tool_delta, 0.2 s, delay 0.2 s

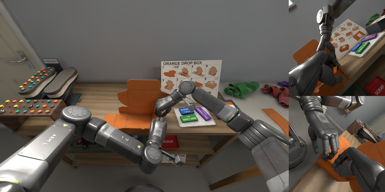R 97 522 381, -4 100 1, -99 -4 -14, 0, tips 13 41 124, 21 48 124, 4 51 125, -12 47 122, -27 49 109. L 94 535 310, 17 84 52, -26 55 -80, 33, tips 15 -21 125, 21 -65 124, 4 -75 126, -13 -72 122, -28 -75 110. Base. Head 0 42. Camera 1408, 0 69 73, 100 0 0

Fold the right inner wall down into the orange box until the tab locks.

R503495517498501502500t503508498i500500501m500499500r500500500l500500500 L485482457494502504516t500508500i500487501m500495500r500492500l500494499 B500500500
